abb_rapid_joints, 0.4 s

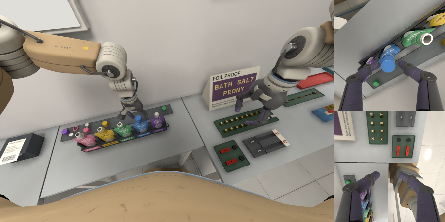R joints 122 44 -103 129 -84 23 -22, 308 -278 300, 0 0 -100, -96 -26 0, 41, tips 0 -29 146, 0 28 147. L joints 100 14 -111 99 -70 7 69, 377 145 167, 0 0 -100, 26 97 0, 39, tips 0 28 146, 0 -28 147. Torso joints 583. Base. Head 0 55. Camera 90 -1 641, 57 0 -82, 0 -100 0
T_ROB_R: MoveAbsJ [122.1,44.5,-102.6,129.0,-83.9,23.5,-22.1], vmax, fine, tool0;
T_ROB_R: g_MoveTo 40.5;
T_ROB_R: Set_thumb [0.0,-28.8,146.3];
T_ROB_R: Set_index [0.0,28.4,146.5];
T_ROB_L: MoveAbsJ [100.5,14.3,-111.1,98.6,-70.1,6.6,68.6], vmax, fine, tool0;
T_ROB_L: g_MoveTo 39.0;
T_ROB_L: Set_thumb [0.0,28.0,145.9];
T_ROB_L: Set_index [0.0,-27.6,146.6];
Set_torso [582.7];
Set_base [0.0,0.0,0.0];
Set_head [0.1,55.0];

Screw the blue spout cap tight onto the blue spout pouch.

T_ROB_R: g_MoveTo 40.8;
T_ROB_R: Set_index [0.0,29.0,146.9];
T_ROB_L: MoveAbsJ [100.6,13.8,-111.2,98.4,-70.0,6.8,66.9], vmax, fine, tool0;
T_ROB_L: g_MoveTo 25.4;
T_ROB_L: Set_thumb [0.0,19.6,145.9];
T_ROB_L: Set_index [0.0,-19.7,146.6];
Set_head [0.1,54.9];
